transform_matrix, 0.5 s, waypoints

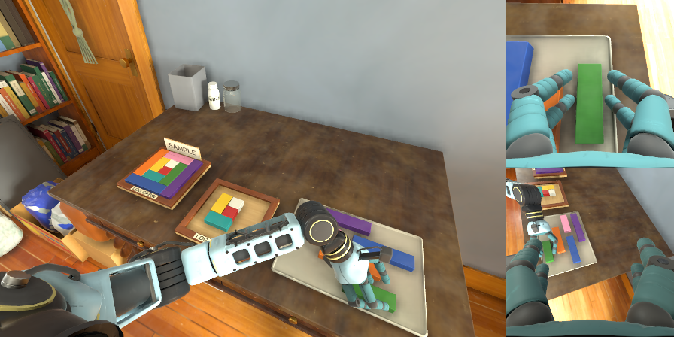R 535 -284 344, 32 73 -60, 94 -30 14, 112, tips 19 -66 131, 19 66 131, -19 66 131, -19 -66 131. L 431 -109 35, 1 -71 -70, -100 -1 0, 41, tips 19 29 131, 19 -29 131, -19 -29 131, -19 29 131. Base. Camera 129 35 582, 66 33 -67, 44 -90 0
right matrix: 0.080 0.944 0.321 0.535 0.615 -0.300 0.729 -0.284 0.785 0.139 -0.604 0.344; gripper: 0.112; thumb: 0.019 -0.066 0.131; index: 0.019 0.066 0.131; middle: -0.019 0.066 0.131; ring: -0.019 -0.066 0.131
left matrix: 0.011 -1.000 0.009 0.431 -0.701 -0.014 -0.713 -0.109 0.713 0.001 -0.701 0.035; gripper: 0.041; thumb: 0.019 0.029 0.131; index: 0.019 -0.029 0.131; middle: -0.019 -0.029 0.131; ring: -0.019 0.029 0.131
base: 0.000 0.000 0.000

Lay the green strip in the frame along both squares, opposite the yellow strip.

right matrix: 0.080 0.944 0.321 0.535 0.615 -0.300 0.729 -0.284 0.784 0.139 -0.605 0.344
left matrix: 0.010 -1.000 0.008 0.431 -0.701 -0.013 -0.713 -0.109 0.713 0.001 -0.701 0.035; gripper: 0.029; thumb: 0.019 0.024 0.131; index: 0.019 -0.021 0.131; middle: -0.019 -0.021 0.131; ring: -0.019 0.021 0.131
